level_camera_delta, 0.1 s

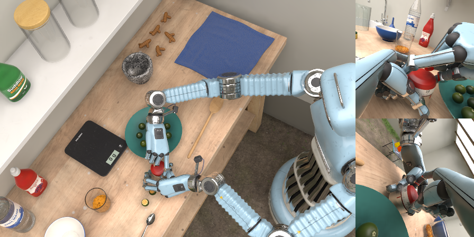R -248 1418 519, -42 88 -22, 28 -11 -96, 14, tips 14 73 127, 28 144 129, 5 63 70, -9 59 62, -21 58 57. L -249 1452 494, -36 57 74, 91 3 42, 71, tips 16 -30 127, 28 -111 127, 6 -124 127, -9 -59 62, -21 -59 56. Camera 1476, -10 89 44, 99 12 0

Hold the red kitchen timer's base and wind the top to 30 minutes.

R504501500502513496486t499514496i499487502m502499499r500500500l501501500 L499500500500501499485t502492502i498511497m500500500r499501501l501499500
